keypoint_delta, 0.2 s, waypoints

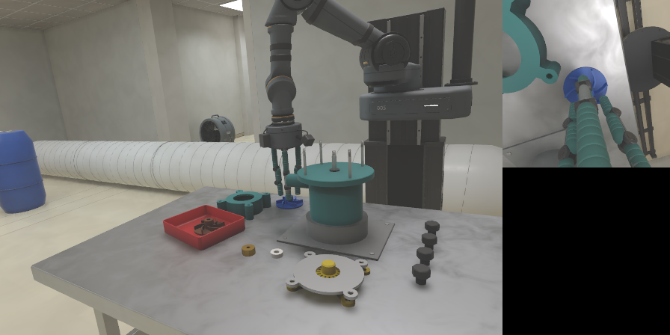R 82 305 922, 1 100 0, 15 0 99, 42. Camera 1104, -2 23 97, 100 9 0

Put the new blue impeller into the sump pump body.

R500506500500500500500500500
